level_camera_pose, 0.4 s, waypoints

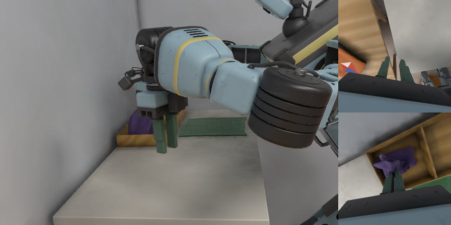R -112 320 1339, -19 98 4, 36 3 93, 6. L -26 252 751, 0 100 0, 60 0 80, 28. Base. Camera 1206, -2 24 97, 100 8 0
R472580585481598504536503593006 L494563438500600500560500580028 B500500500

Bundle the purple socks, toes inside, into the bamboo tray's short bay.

R474589595494600503551501586004
